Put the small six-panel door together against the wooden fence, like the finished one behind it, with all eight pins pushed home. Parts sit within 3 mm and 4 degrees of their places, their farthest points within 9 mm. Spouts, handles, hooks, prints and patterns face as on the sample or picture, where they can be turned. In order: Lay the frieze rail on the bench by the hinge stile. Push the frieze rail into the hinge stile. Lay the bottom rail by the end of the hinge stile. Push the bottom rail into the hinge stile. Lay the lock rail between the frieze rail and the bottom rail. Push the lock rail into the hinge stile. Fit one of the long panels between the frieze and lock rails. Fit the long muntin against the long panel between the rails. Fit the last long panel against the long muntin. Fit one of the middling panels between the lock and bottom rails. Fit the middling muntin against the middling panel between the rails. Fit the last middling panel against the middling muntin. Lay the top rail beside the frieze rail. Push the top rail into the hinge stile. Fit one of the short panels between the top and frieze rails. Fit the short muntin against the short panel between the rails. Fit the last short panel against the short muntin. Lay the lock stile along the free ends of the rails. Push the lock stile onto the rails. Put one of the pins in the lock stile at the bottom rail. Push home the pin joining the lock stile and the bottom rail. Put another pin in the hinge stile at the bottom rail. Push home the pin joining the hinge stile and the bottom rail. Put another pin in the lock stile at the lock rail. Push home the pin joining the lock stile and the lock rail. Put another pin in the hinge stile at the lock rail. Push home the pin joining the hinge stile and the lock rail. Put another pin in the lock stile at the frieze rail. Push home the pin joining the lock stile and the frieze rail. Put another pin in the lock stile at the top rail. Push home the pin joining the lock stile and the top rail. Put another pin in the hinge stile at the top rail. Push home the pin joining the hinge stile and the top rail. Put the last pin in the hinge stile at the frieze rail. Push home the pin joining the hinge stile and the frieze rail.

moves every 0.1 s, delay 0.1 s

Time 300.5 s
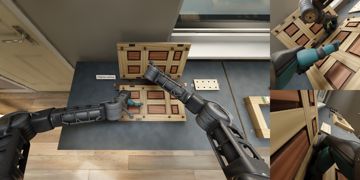C569 R549691342501599517600500497025t515519624i515574625m506543574r490540566e576620266 L486676301500600500470500405000t609459566i520458564m505460564r490462558e390612258 E500569

R500504501
hold
hold
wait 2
R500501500
R501502500
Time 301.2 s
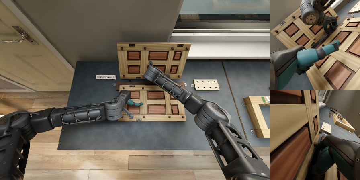C569 R549693342501599517600500497025t515519624i515574625m506543574r490540566e575620266 L486676301500600500470500405000t609459566i520458564m505460564r490462558e390612258 E500569

R501503500
R501503500
hold
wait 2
R499500500
R499500499
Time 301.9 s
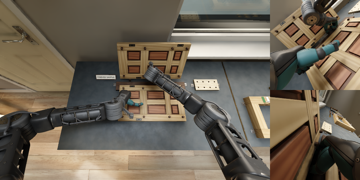C569 R549694342501599517600500497025t515519624i515574625m506543574r490540566e575620266 L486676301500600500470500405000t609459566i520458564m505460564r490462558e390612258 E500569

hold
hold
hold
Rt499505500i500495500
hold
Rt500505500i500495500
